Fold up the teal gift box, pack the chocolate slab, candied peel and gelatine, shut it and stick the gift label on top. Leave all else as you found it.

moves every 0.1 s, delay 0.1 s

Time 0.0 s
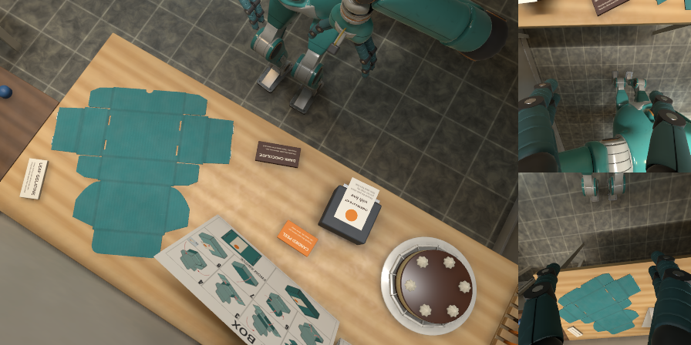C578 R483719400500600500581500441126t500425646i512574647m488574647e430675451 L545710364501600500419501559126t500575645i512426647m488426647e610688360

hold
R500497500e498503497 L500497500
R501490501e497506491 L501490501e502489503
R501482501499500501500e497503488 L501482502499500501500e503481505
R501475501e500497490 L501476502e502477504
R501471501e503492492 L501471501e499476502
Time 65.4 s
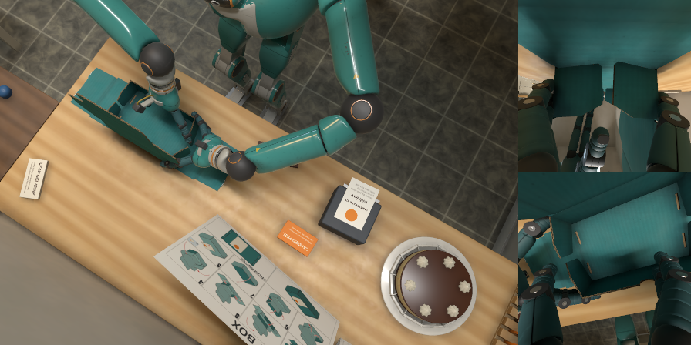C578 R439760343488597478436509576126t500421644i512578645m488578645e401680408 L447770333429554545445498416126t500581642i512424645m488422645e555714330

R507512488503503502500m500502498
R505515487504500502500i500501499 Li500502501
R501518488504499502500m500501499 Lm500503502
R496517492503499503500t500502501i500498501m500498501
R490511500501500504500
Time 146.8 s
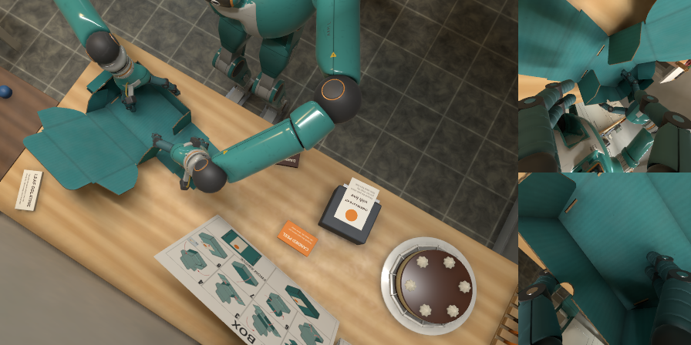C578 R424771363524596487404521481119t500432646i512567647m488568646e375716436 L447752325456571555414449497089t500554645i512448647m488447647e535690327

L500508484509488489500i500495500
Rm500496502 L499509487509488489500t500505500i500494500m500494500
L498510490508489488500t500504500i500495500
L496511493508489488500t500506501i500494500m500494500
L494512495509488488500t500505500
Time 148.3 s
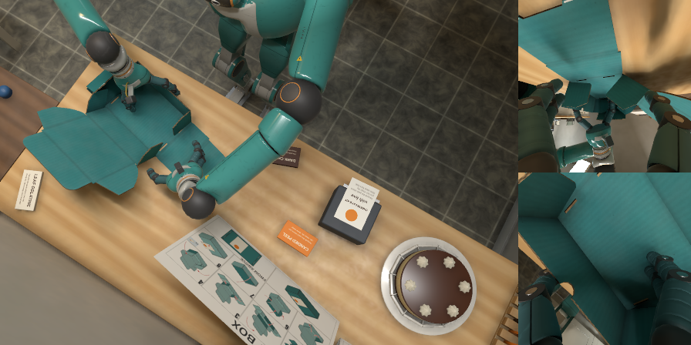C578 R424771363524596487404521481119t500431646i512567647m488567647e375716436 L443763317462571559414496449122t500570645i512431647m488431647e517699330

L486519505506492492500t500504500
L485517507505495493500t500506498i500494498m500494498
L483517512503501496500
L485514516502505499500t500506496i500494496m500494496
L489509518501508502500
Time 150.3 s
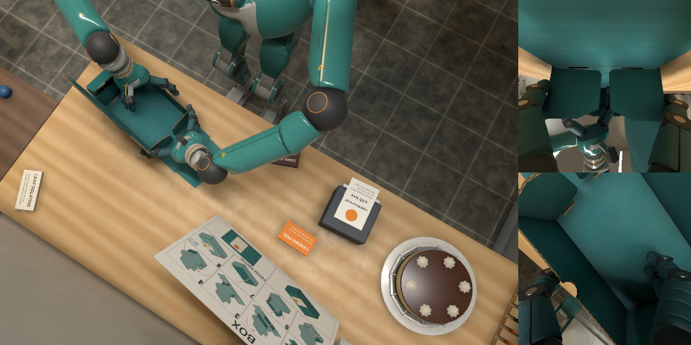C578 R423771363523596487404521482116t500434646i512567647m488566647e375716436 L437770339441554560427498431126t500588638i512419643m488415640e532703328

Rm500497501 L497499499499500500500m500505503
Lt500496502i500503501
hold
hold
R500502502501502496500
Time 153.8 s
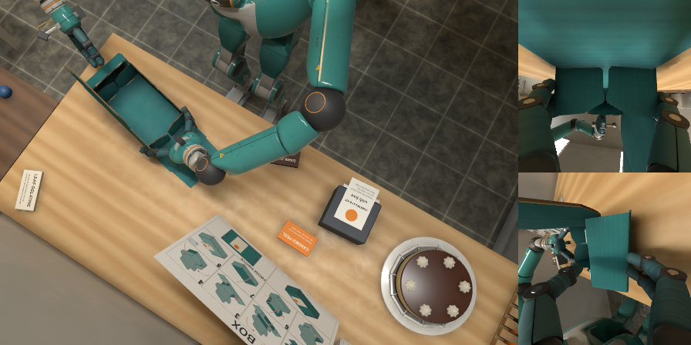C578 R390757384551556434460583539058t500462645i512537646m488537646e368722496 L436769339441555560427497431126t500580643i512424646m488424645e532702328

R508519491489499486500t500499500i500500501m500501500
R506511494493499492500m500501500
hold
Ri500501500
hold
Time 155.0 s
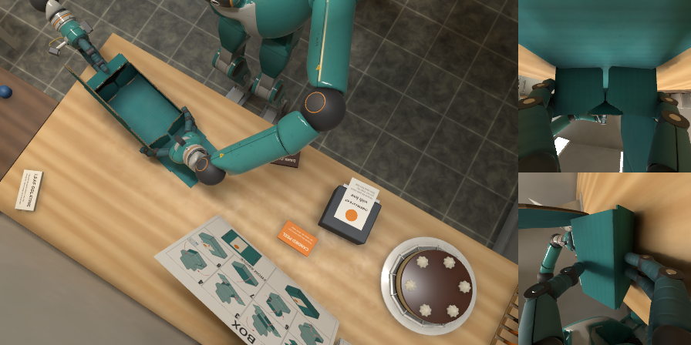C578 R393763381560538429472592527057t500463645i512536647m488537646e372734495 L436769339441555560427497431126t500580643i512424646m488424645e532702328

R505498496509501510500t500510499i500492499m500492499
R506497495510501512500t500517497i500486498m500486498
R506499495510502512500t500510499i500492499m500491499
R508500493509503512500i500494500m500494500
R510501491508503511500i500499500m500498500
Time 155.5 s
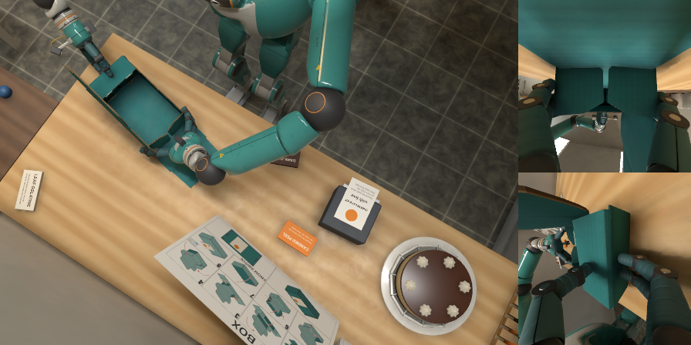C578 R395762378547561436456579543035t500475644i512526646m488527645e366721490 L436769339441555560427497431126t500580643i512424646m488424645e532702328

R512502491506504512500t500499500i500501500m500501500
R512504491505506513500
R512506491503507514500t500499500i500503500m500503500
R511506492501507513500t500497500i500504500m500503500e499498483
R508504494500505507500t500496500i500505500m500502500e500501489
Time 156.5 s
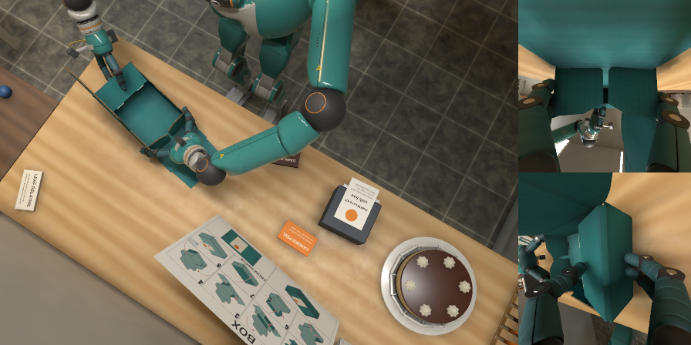C578 R401765373521575437444562554057t500464645i512537647m488539646e364715479 L437769338441555560427497431126t500581643i512424646m488423645e532702328

Ri500499500m500500501
Re503510501
Re505520502
R500501500m500498500e507524502
Rm500497500e508525502
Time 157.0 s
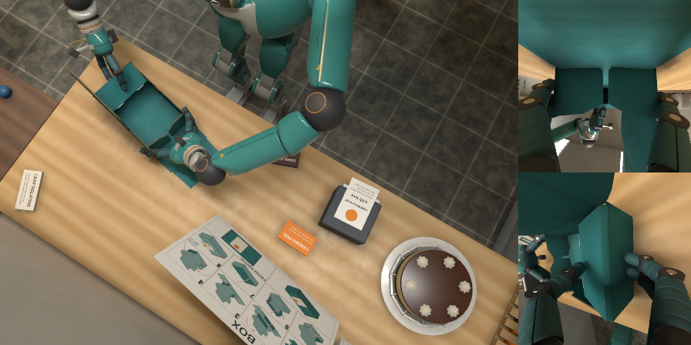C578 R401765373521575437444562555058t500463645i512536646m488540647e365722480 L437769338441555560427497431126t500581643i512424646m488423645e532702328

Re507520501
Rm500496500
hold
Rm500496500
hold
Rm500495500
R501501499501500502500t500501500i500499500m500498500
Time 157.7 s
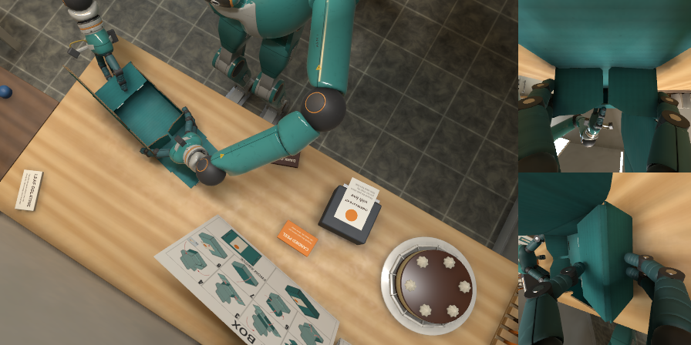C578 R401765373521575437444562555057t500463645i512536646m488539647e367727481 L437769338441555560427497431126t500581643i512424646m488423645e532702328

R503505497503502508500t500506500i500495500m500495500
R504507496505504514500m500495499
R504508498506504516500
R503508498506504516500m500495500
R502508500505503515500m500496500
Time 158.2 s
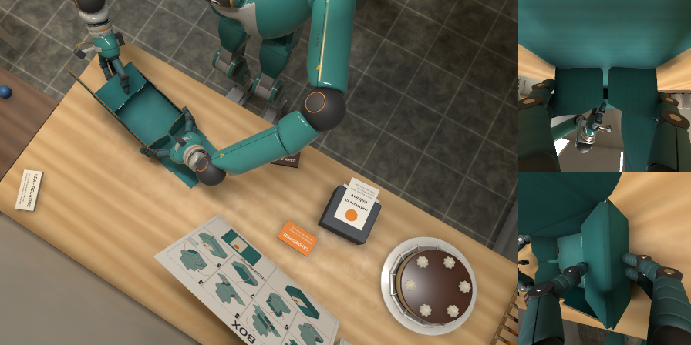C578 R402767372502582442436545562049t500468645i512533647m488537646e368728471 L437769338441555560427497431126t500581643i512424646m488423645e532702328

R500507501504503514500t500504499i500494499m500494500
R500506502504502514500
R499505502505502514500t500505499m500495499
R499503503505502513500t500506500i500495500m500495500
R499503503505501512500t500506500i500495500m500495500
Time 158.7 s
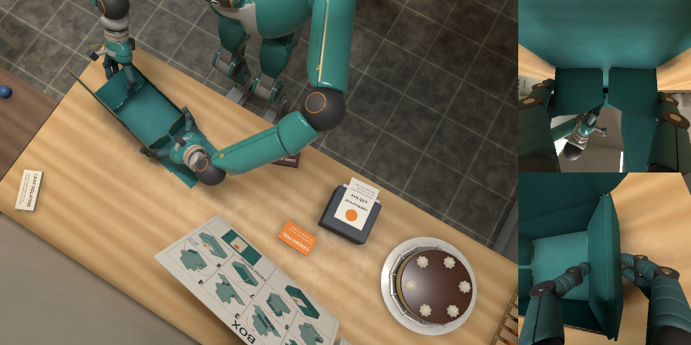C578 R402770373479584450430522568040t500472644i512527646m488530646e370729460 L437769338441555560427497431126t500581643i512424646m488423645e532702328

R499503503504501511500t500507499i500495500m500495500
R499503503503501509500t500508498i500494499m500494499
R499503503502500507500t500509498i500493499m500493499
R499503503501500506500t500509498i500493499m500493499
R499503502501500506500t500508498i500493499m500494499
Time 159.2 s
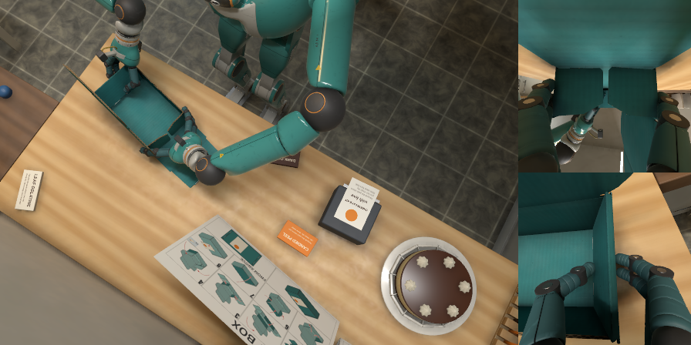C578 R401772375463581455428505569022t500481643i512519645m488521645e371729455 L436769339442555560427497432126t500581643i512424646m488423645e532702328

R500503502501500505500t500509498i500492499m500494499
Rt500509498i500492498m500494499
R501501500500500500500t500509498i500491498m500494499
Rt500508497i500490497m500493498
Rt500509497i500488497m500492498
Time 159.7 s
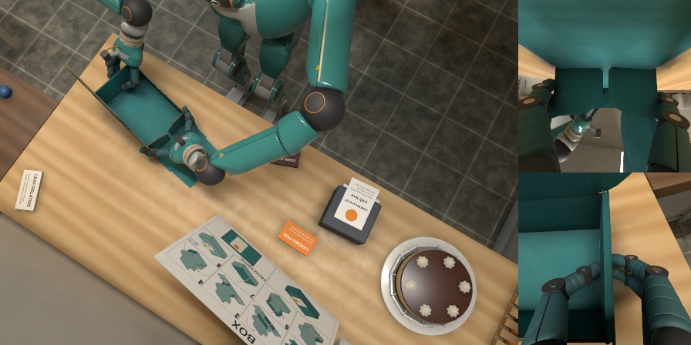C578 R401772376459580456428501569011t500488643i512515645m488516644e372730453 L436769339442555560427497432126t500581643i512424646m488423645e532702328

Rt500510496i500488496m500491497
Rt500510496i500487496m500491498
Rt500511495i500487495m500490497
Rt500512495i500486495m500490497
R501500499t500513494i500485495m500489496
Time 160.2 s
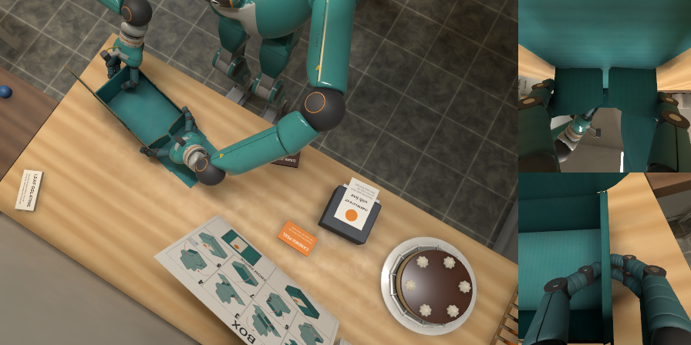C578 R401772376459580456428501570007t500490643i512513645m488514644e372730453 L437769339442555560427497432126t500581643i512424646m488423645e532702328

Rt500514494m500488496
Rt500514493i500484494
Rt500515492i500483493m500487495
Rt500516492
Rt500517491m500486494 Lt500498501i500502501m500502501
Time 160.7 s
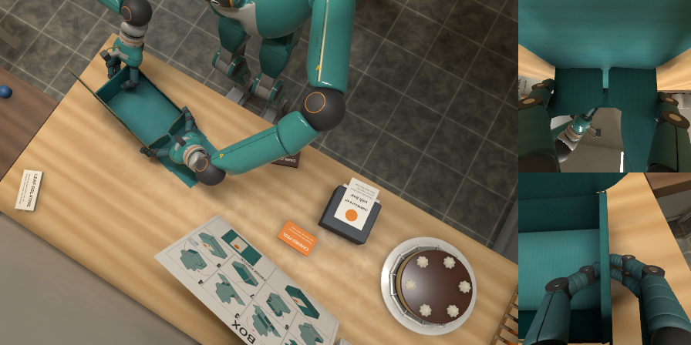C578 R400772376459580456428501570005t500490643i512512645m488513645e372730454 L437769339442555560427497432126t500581643i512424646m488423645e532702328

Ri500482492 Lt500499500i500501500m500501500
Lt500501499i500499499m500499499
Lt500503498i500497498m500498498
Lt500504498i500496498m500496498
Ri500484493 Lt500506496i500493496m500493496
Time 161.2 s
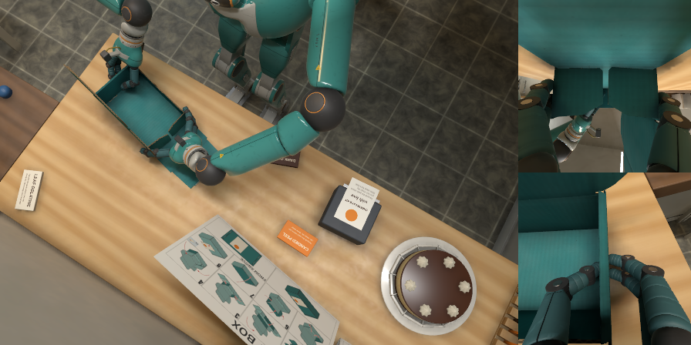C578 R401772375459580456428501569004t500491643i512511645m488511644e372730453 L437770339442555560427497431126t500584641i512421644m488421643e532702328

Rt500511495i500489496m500492497 Lt500507495i500492494m500491494
Lt500504497m500493496
Lt500501499i500496497m500497498
Rt500513495i500488496m500491497
L503499498
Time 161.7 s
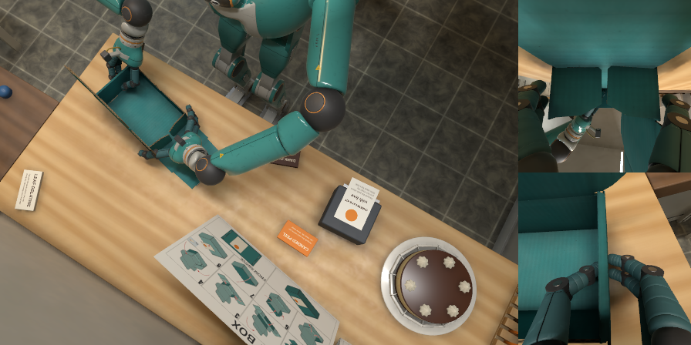C578 R401772375459580456428502569004t500490644i512511645m488512644e372730453 L436769339441555560427497431126t500589637i512413638m488412638e532702328

L509498493
Rt500513493i500487495m500490496 L515496488t500498501i500501500m500501501
L519494485t500495503i500504502m500504502
L520491488498501501500i500504503m500505503
L517488500493503504500
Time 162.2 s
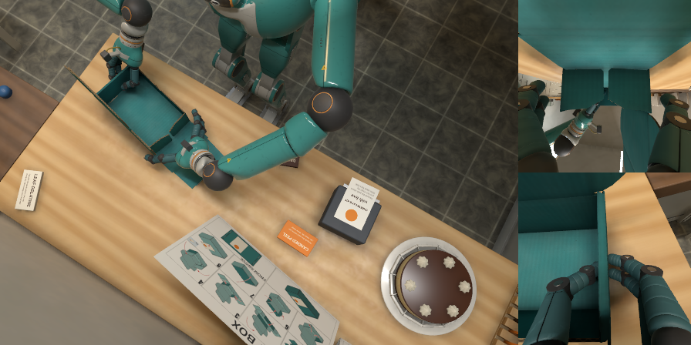C578 R401772375459580456428502569004t500490644i512511646m488511645e372730453 L443767333441555560427497431126t500586639i512415639m488415640e538700327

L514485511488504507500t500497502i500503502m500503502
L513484515486505509500t500498502i500504503m500503503
L512483515486505509500t500493505i500504503m500503503
L509483515486505508500t500497502i500504503m500504503e522481504
L505483515486505508500t500491504i500510504m500511504e516481504
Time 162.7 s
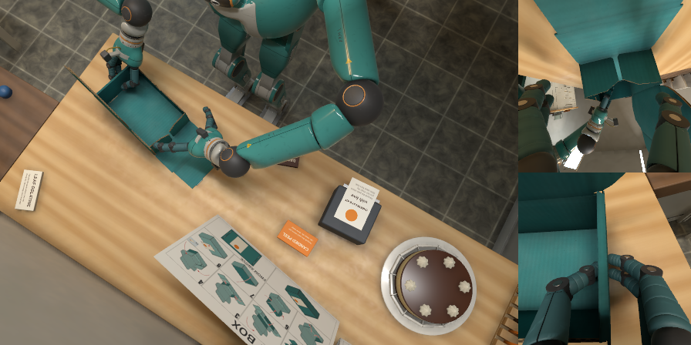C578 R401772375459580456428502569004t500490644i512511646m488511645e372730453 L451759339437559551425471441126t500580643i512419643m488419643e553691328

L497482514485505509500t500490502i500513503m500515503
L489479513485505509500i500512502m500513502
L484478513485505508500i500512500m500512500
L482479512485505508500t500498500i500512500m500511500
L481480513485505509500t500495500i500512500m500511500
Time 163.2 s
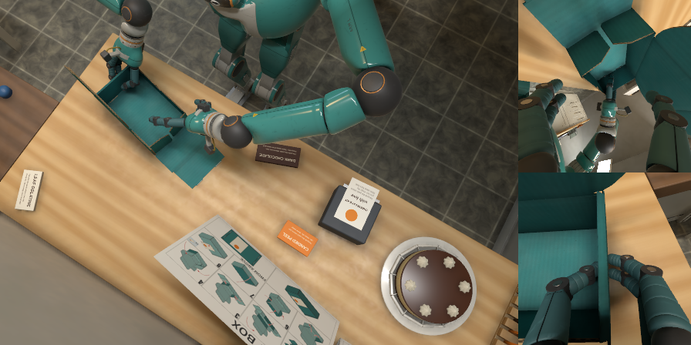C578 R401772375459580456428502569004t500490644i512511646m488511645e372730453 L446748346432561540427445460115t500569646i512437646m488438647e554682330

L479482513486505509500t500490500i500513500m500512500
L476485514486505509500t500490500i500512500m500511500
L471490515485505509500t500490500i500512500m500511500
L465497515485505509500t500491500i500512500m500512500
L461502516485505509500t500491500i500512500m500512500
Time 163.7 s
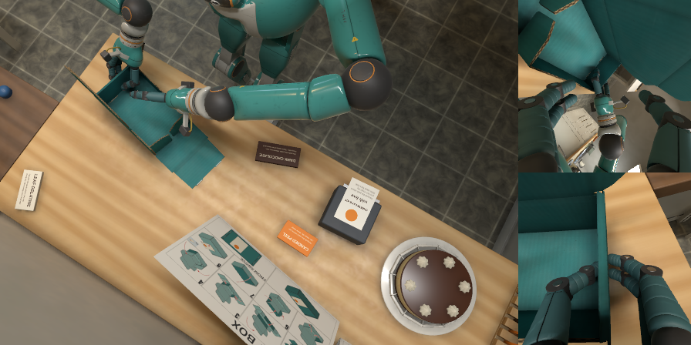C578 R401772375459580456428501569004t500490644i512511646m488511645e372730453 L432740353425558531436425485085t500557646i512455646m488454647e542675330

L459504516485505509500t500491500i500512500m500512500
L459503516485505509500t500490500i500506500m500510500
L459504516485505509500t500490500i500505500m500505500
L460504515485504509500t500490500i500504500m500504500
L460505515484504509500t500489500
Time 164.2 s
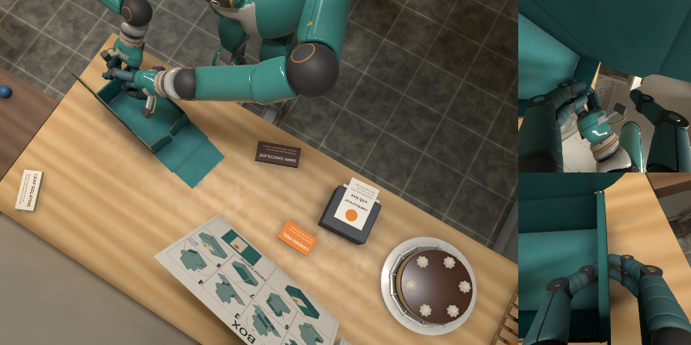C578 R401772375459580456428501569004t500490644i512511646m488511645e372730453 L410742362418552524450415514058t500543646i512467647m488468647e514667337

L461508516485504508500t500498500i500502500m500503500
L466516516489503506500t500489498i500510498m500510498
L474518513493502505500t500495500i500501500m500500499
L487511507t500488498i500507499m500506499
Lt500499500i500496501m500495501
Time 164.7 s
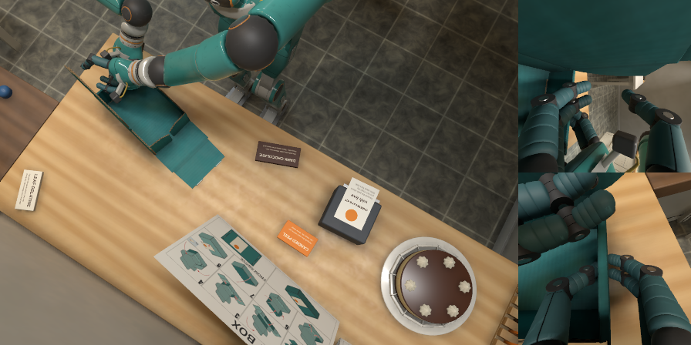C578 R401772375459580456428502569004t500490644i512511646m488511645e372730453 L392749370413545519463414534040t500531645i512473646m488474646e494669346

Lt500501500
hold
hold
Ri500488495
hold
L501500500
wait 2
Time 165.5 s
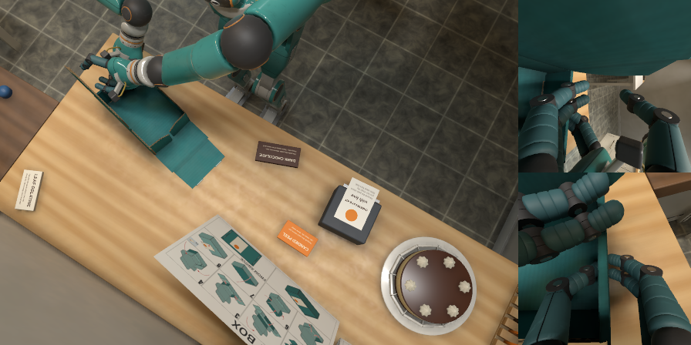C578 R401772375459580456428502569004t500490644i512511646m488511645e372730453 L393749370413545519462414534043t500531645i512470647m488470647e494668347

L502509499
Rt500515493i500487495m500489496 L505517498
L505519498
L505519497
L504521498500501499500m500488502
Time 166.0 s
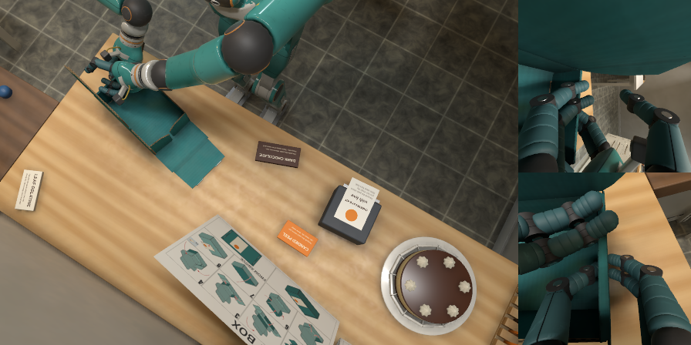C578 R401772375459580456428501569004t500490644i512511646m488511645e372730454 L394753369412545519463414534037t500531645i512472646m488482644e494673345

L504523498m500481504
Rt500516492i500485494m500488495 L503520499i500493501m500474505
Rt500518490i500481491m500486493 L501512501500500499500m500468507
Rt500520489i500479490m500484492 Li500499500m500461508
Rt500521488m500483492 Lm500456508
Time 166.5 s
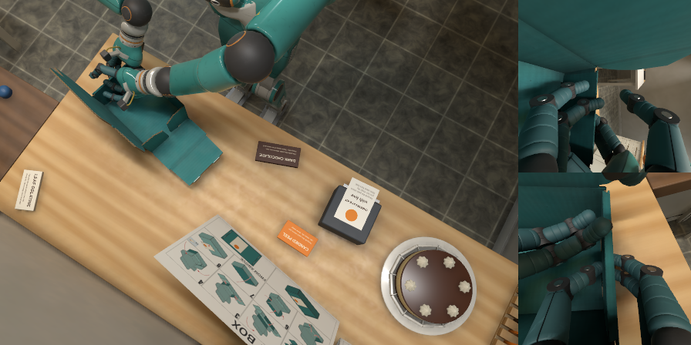C578 R401772376459580456428501570003t500491644i512512646m488511645e372730454 L395757368412544519464413534033t500531645i512469646m488492639e495676344

Lm500452508
Lm500448507
L502510501m500444506
L501503500m500441504
L501495500t500502500i500498500m500438501
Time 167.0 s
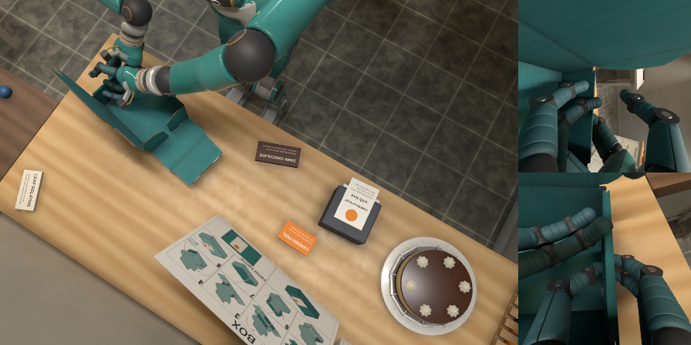C578 R401772376459580456428501570003t500491644i512512646m488511645e372730454 L395755369412544519464413534036t500531645i512470646m488485643e495675344

L500492502500500495500m500440498
L498493504501500492500t500502500
L497497508502501487500
L499501512503501482500m500463495
L500503514503501480500m500469496
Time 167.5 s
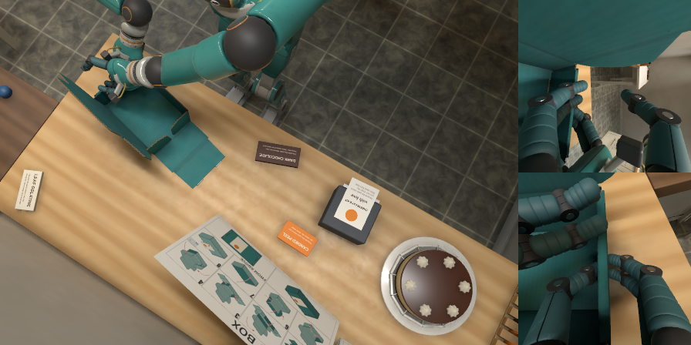C578 R401772375459580456428502569003t500490644i512510646m488511645e372730453 L393749371419555520453418533053t500533645i512468646m488456646e494666348

L499503513503501480500m500475497
Rt500517491i500485493m500487494 L500504508502500487500m500481498
Rt500516492i500486494m500488495 L502505504501500494500m500487499
Rt500518491i500484493m500486494 L503505502m500493500
Rt500517491i500485493m500487494 Lm500497500
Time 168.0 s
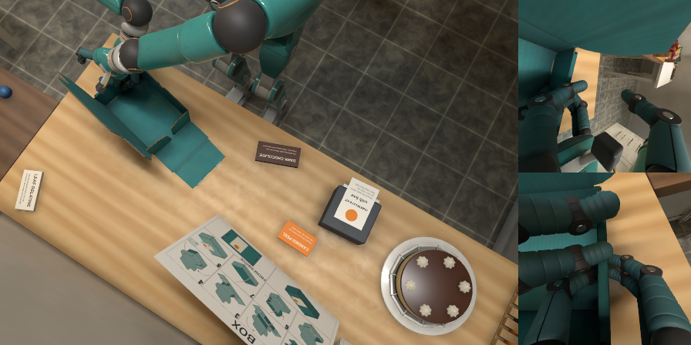C578 R401772375459580456428501569004t500490644i512510646m488511645e372730453 L393749375433570522437429531058t500533645i512468646m488448647e491663351

Rt500515492i500487494m500489495 Lm500500501
Lm500504500
Lm500507500
Lm500509500
Lm500511500
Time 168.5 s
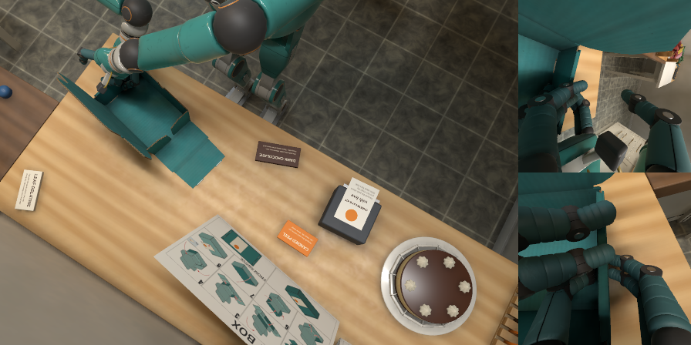C578 R401772375459580456428501569004t500490644i512510646m488511645e372730453 L393750375433571523436430531055t500533645i512468646m488454648e491663351

Lm500511499
Lm500509499
L500503500
L501512499
L502520498
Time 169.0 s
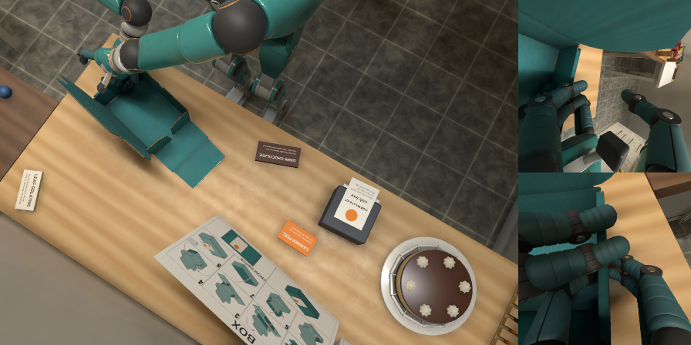C578 R401772375459580456428502569004t500490644i512510646m488511645e372730453 L393750375433571523436430531048t500533645i512468646m488467647e491664351

L502520498m500501500
L502519498
Rt500516492i500486494m500488495 L502521497m500492501
Rt500519490i500484493m500486494 L501522497i500490502m500487502
Rt500521488i500482491m500484492 L501521497i500486503m500482504
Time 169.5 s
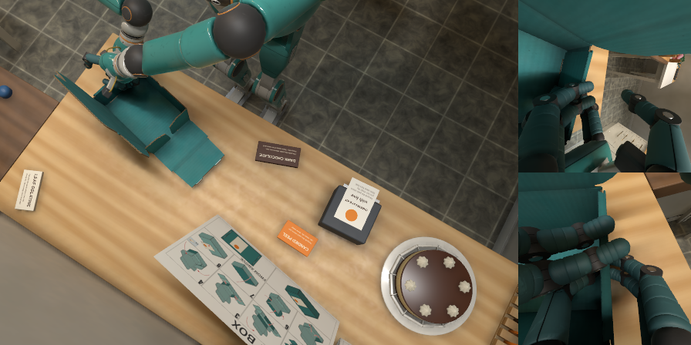C578 R401772376459580456428501570004t500490644i512511646m488511645e372730454 L395755374433571523436430530035t500533645i512480644m488482643e491667350

Rt500522487i500481491 Li500481504m500477505
R498501499500500500500t500523487i500480491m500483492 L498501499500500500500t500497500i500481505m500476506
Li500479505m500473507
Li500481503m500476504
Lm500479502
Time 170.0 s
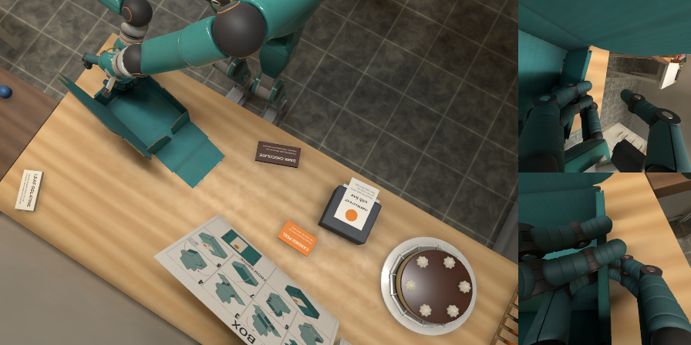C578 R401773375459580456428501569003t500490644i512510645m488510644e372730453 L394754374434572522435430530040t500531645i512473646m488474647e490665351

Li500485502
Rt500520490i500484493m500486494
R498502499t500517491i500486494m500488495 Lm500482501
R498503499t500516492i500487495m500489495
R498504500t500514493i500488495m500490496 Li500488501
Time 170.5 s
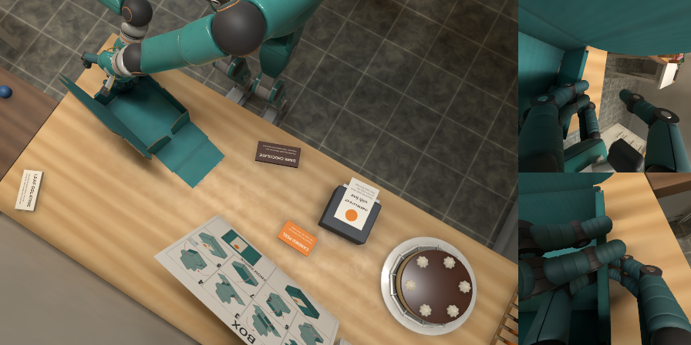C578 R401773375459580456428501570004t500490644i512510646m488510644e372730453 L394753374433571522436430530043t500530645i512469647m488470648e490665351

Rt500513494i500489496m500491497
R498505499i500490496m500492497 Li500489501m500484500
Rt500513494
Rt500512495i500491497 Li500490501
hold
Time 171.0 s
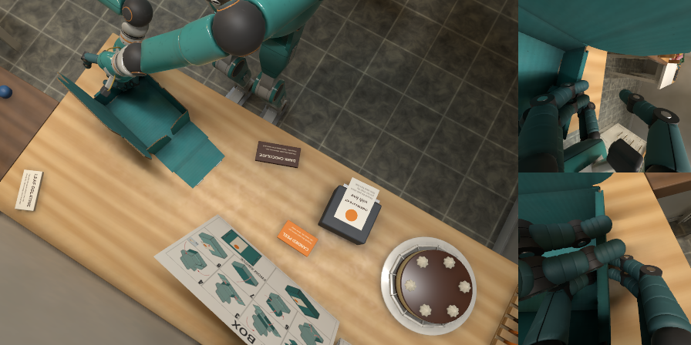C578 R401773375459580456428501570004t500489644i512510646m488511645e372730454 L394753374433571522436430530043t500530645i512470647m488470647e490665351

Lm500485500
Rm500493498 Li500490501
Rt500511495
R498505499i500492497m500494498 L501512498i500490501
R498506499 L502514498i500491501
R498507499t500510496 L502516498
L502517498
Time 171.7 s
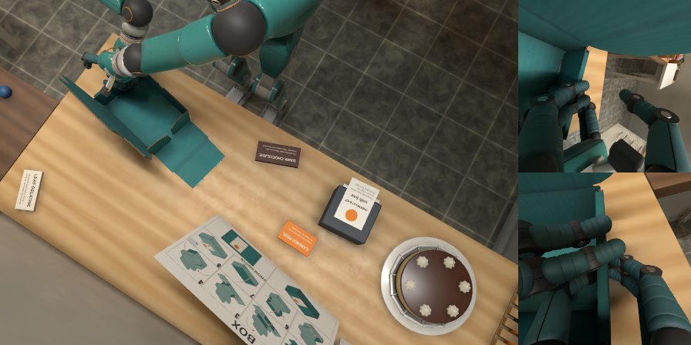C578 R401773375459579456428501570004t500489644i512510646m488511645e372730454 L394753374433571522436430530041t500530645i512471646m488472646e490666351

L502518498
L501518498m500481502
L501518498i500487502
Li500486503m500478503
Lm500477503
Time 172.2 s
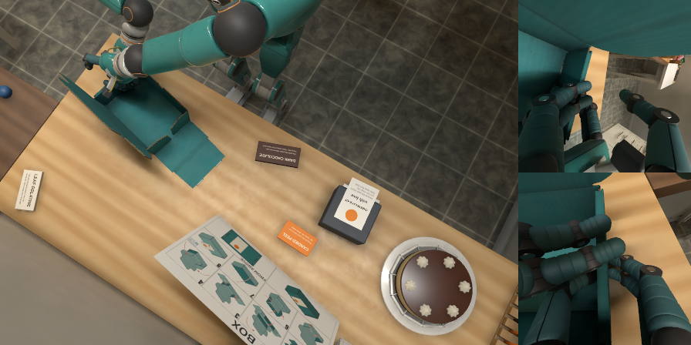C578 R401773375458579456428501570004t500489645i512511646m488511645e372730454 L394754374433571522435430530038t500530645i512474646m488475645e490666351

Li500484503m500476503
Rt500505498i500496499m500497499 Lm500475502
R498504499t500501500i500499500m500499500 Li500483502m500474502
R498503499t500499500i500501500m500501500 Lm500474502
R498501499t500497500i500503500m500503500 Li500482502m500473501
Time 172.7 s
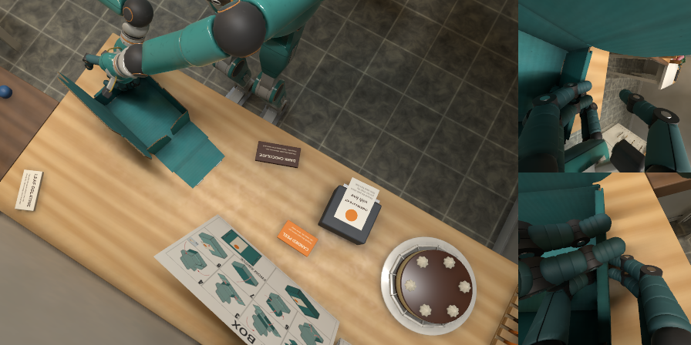C578 R401773376459580456428501570007t500488645i512512646m488512645e372730454 L394754374433571522435430530039t500530645i512474646m488475646e490666351

R498499499t500496500i500504500m500504500 Li500482502
R498498499t500493500i500507500m500507500 Li500481502m500472501
Rt500493500m500505501 Lm500472501
R499500498m500504501 Li500481502m500472501
Ri500503500 Lm500472501
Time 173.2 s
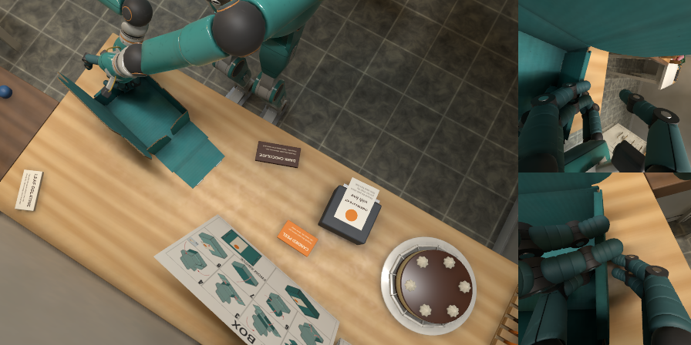C578 R401772376459580456428501570022t500480645i512518646m488518646e372730454 L394754374433571522435430530040t500530645i512472646m488473647e490666351

Lm500472501
Li500481502m500472501
hold
Lm500472500
Lm500472500
hold
R498502498
Lm500471500
R498502498
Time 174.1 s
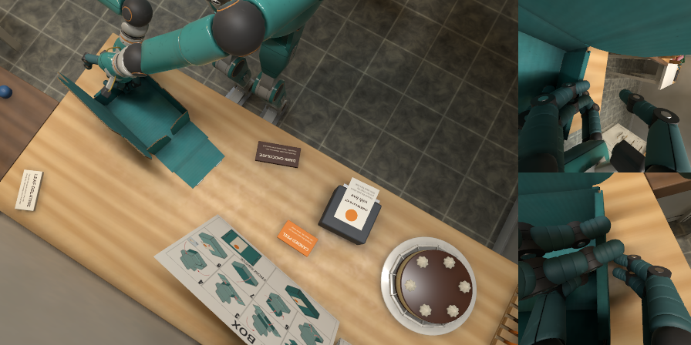C578 R400773375459580456428501570024t500479645i512520646m488519646e372730453 L394754374433571522435430530041t500530645i512471647m488472647e490665351

hold
hold
R504491505500498498500
R509480511499497496500 Li500481502
R509475513499496493500 Lm500471499
R506475513501496491500
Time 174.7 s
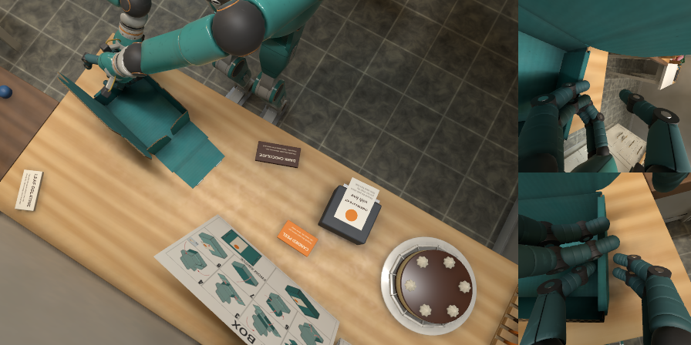C578 R404765379465581453426507567024t500479645i512520646m488519646e370727456 L394754374433571522435430530042t500530645i512471647m488471647e490665351

R499476514503496490500
R493479513504497490500
R493488508503498494500
hold
R498501498500500499500
